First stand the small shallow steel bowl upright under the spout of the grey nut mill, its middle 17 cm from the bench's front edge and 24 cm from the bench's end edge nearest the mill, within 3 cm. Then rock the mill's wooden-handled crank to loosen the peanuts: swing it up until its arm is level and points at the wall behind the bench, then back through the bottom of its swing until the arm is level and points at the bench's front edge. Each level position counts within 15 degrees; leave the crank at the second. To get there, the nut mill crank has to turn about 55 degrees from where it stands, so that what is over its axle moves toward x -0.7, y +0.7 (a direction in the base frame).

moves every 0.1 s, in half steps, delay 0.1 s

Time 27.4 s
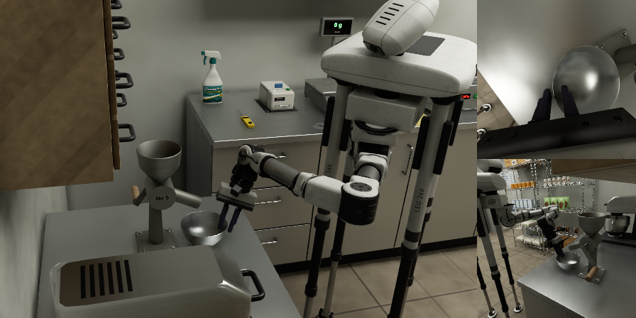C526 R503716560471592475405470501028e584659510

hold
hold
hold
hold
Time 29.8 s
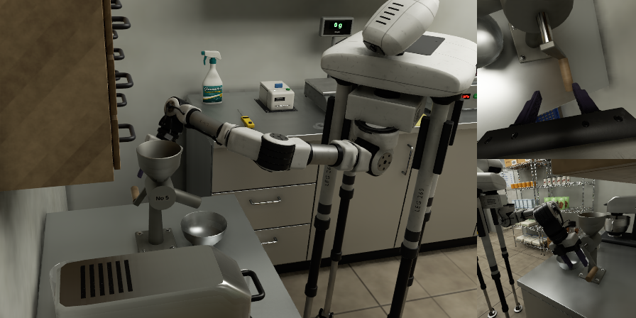C526 R443692587467587464413457476060e535648553

R470496490
hold
hold
hold
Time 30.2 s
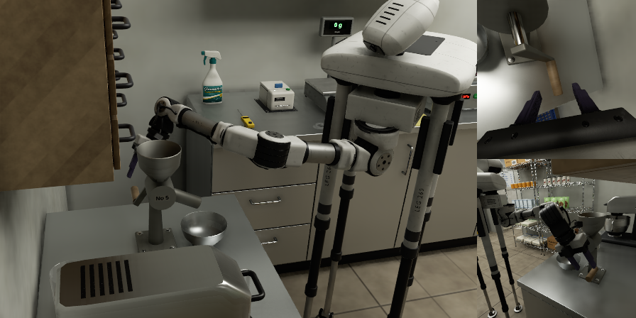C526 R438691585466587463413456476060e533648558

hold
R497514492500498500497
R491528485500498500491
R487546479
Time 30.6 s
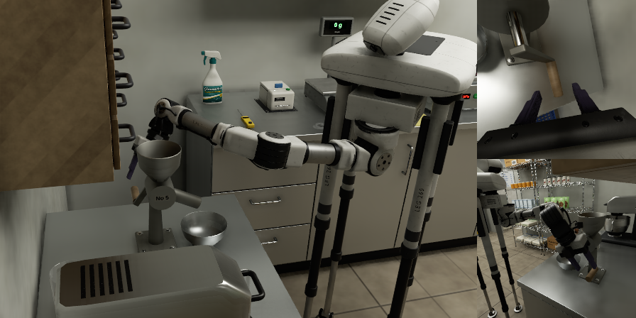C526 R437693584467587463414456475060e533649558

R484554476499500502486
R484550476
R484542480500498500496
R486532486
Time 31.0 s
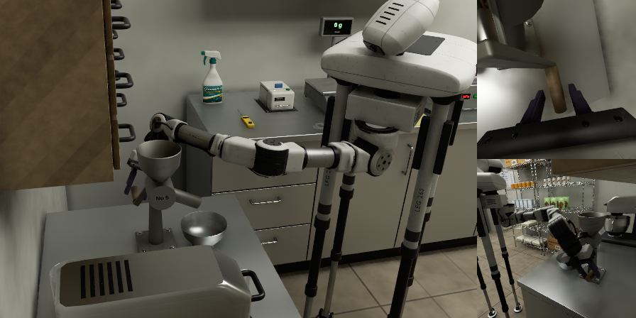C526 R434703579466586463414456475042e532654557

R489526489
R494516493
hold
R500500500
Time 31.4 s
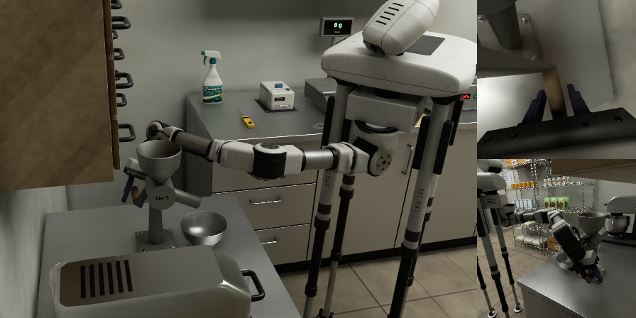C526 R432708577467587462414456474042e531657558

R500500500500502500460
R501500498500500500460
R501500498500500500460
R500500500
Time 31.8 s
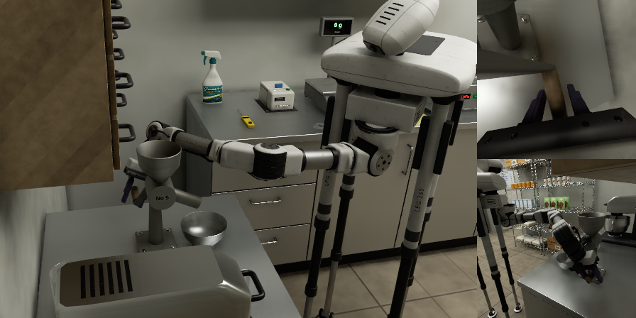C526 R432708577467587463414456474042e532657558

R500500500500500500461
hold
hold
hold
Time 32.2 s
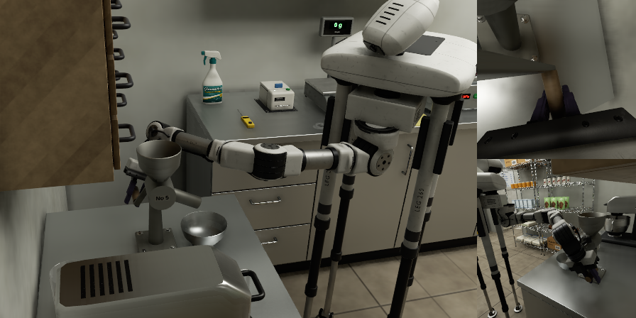C526 R432708577467587463414456474023e532657558

hold
hold
hold
R488488497499500502500
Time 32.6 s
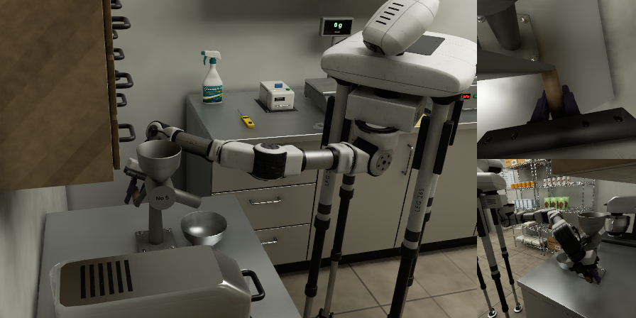C526 R432708577467587463414456474023e532657558

R474476494500500506500
R462454488499500508500
R458438487497500507500
R463428489497500507500
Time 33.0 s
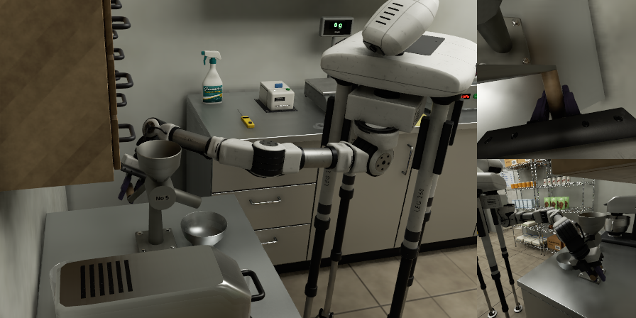C526 R427702576463585462416452475023e531656560

R473428493497500507500
R483434495498500506500
R493448497498502504500
R498468499499502502500
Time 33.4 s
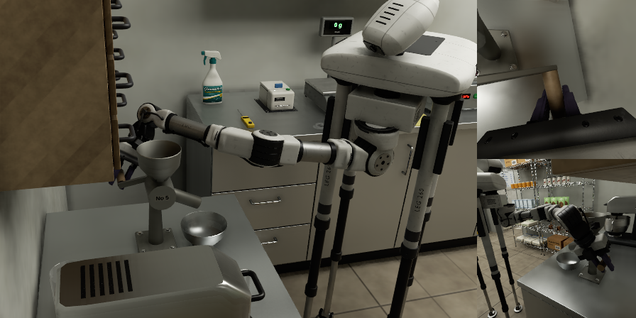C526 R422690574459582460419447475024e530651565

R500486500
hold
hold
R502516501499500497500
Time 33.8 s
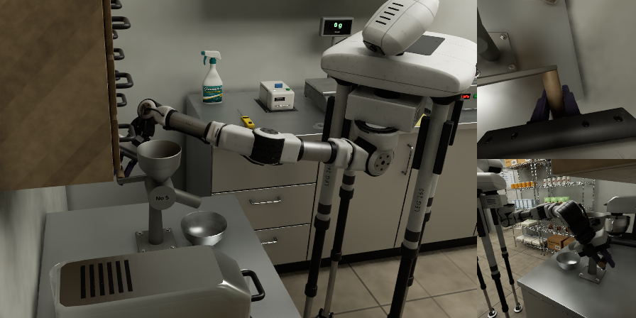C526 R421687574458582461419447476024e530649565

R506538502500500496500
R517568505501500492500
R530582510504500491500
R546580515504502491500
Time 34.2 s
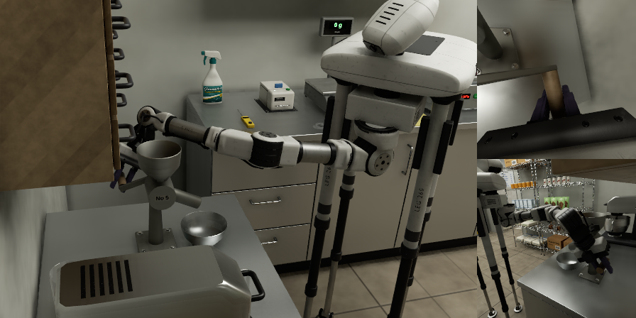C526 R423696575462584461417450475023e529652565

R560572518504502491500e515532452
R571558523503500488500
R578546526505500489500
R584530528504502491500
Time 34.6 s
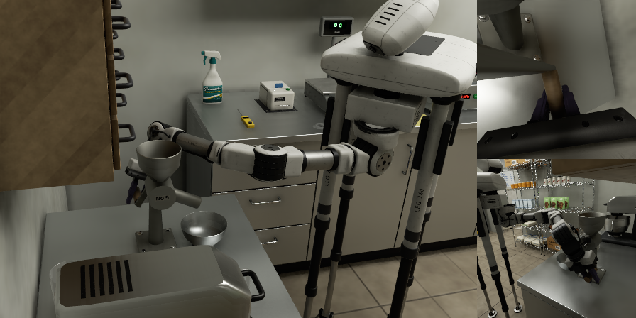C526 R435709578468587463413457474023e532658557

R588518528503502493500
R586502527501500492500
R584486526501500492500
R580468527502500494500
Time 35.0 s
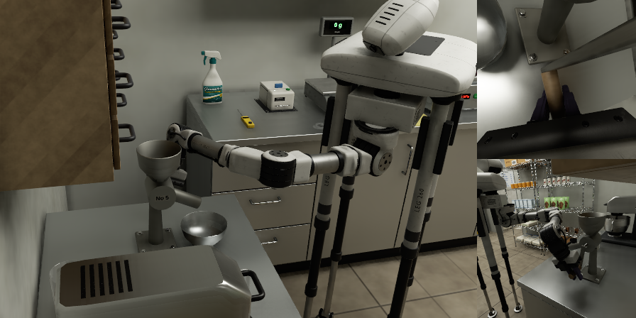C526 R452712583473590465411463473023e537657548

R573454524502500496500
R563442522
R555432519501500498500
R543422516
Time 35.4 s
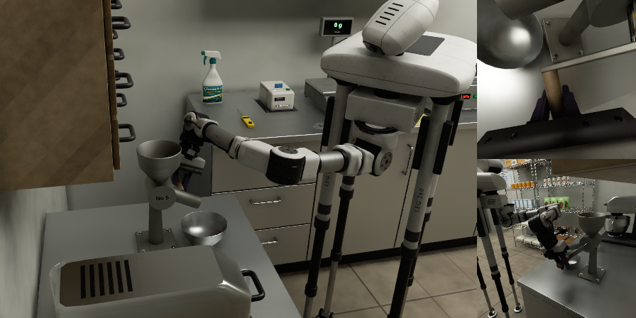C526 R466702587476591466410466473024e542652542

R534418512e520436499
R520426508e518438503
R513440505
R509464504
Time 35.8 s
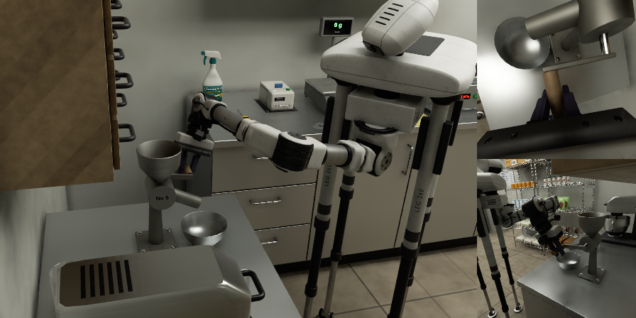C526 R471688589476591466410466473024e545641542

R507482503
hold
hold
R502498501500500500500
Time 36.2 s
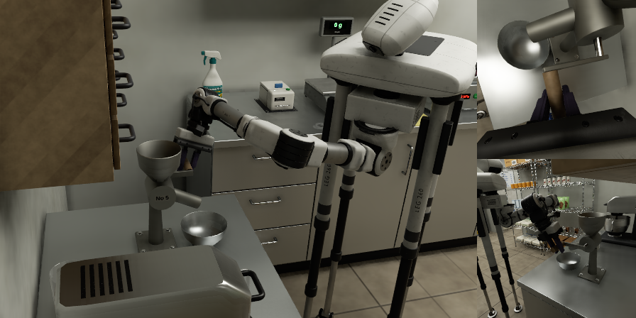C526 R471685589476591466410466473024e546639542

hold
hold
hold
R500500500
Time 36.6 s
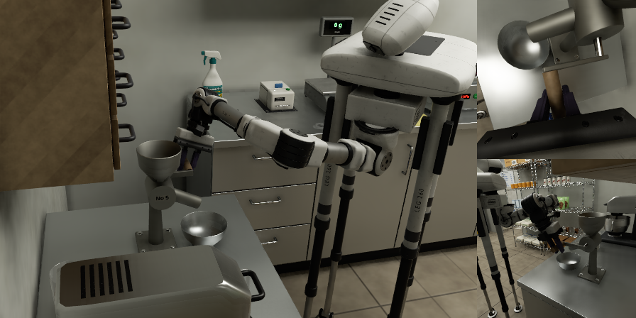C526 R471685589476591466410466473024e545639542

hold
hold
hold
R500500500500500500521
